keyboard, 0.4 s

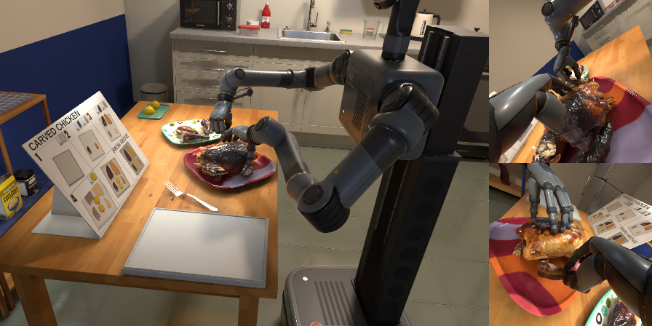R -47 591 1288, 13 98 -16, -47 -8 -88, 0, tips 16 34 123, 24 57 124, 6 45 64, -14 43 56. L 14 574 1146, -20 93 30, 51 37 -78, 96, tips 17 13 122, 29 -106 124, 6 -107 125, -18 -107 121. Base. Camera 1411, 2 48 88, 100 -5 0

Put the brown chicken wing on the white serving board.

R> r13 x1 L> d1 r10 s3 x1
